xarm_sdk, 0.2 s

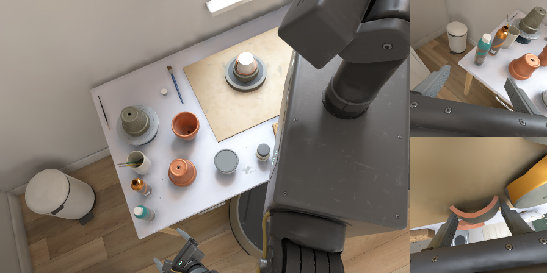R -44 -485 25, -42 56 -71, -81 -59 0, 77. L 383 285 213, 71 -34 -61, -42 -91 0, 100. Base. Camera 161 253 1212, 18 -32 -93, -97 -23 -11
right.set_servo_cartesian([-44.1, -485.1, 24.6, -180.0, 44.4, -53.6])
right.set_gripper_position(593)
left.set_servo_cartesian([383.2, 285.1, 213.1, 179.8, -52.1, -25.0])
left.set_gripper_position(773)
base.move(0.0, 0.0, 0.0)

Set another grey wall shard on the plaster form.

right.set_servo_cartesian([-42.4, -481.4, 46.1, -180.1, 43.6, -53.7])
right.set_gripper_position(518)
left.set_servo_cartesian([383.1, 285.0, 213.2, 179.8, -52.1, -25.0])
base.move(0.0, -0.1, 0.0)
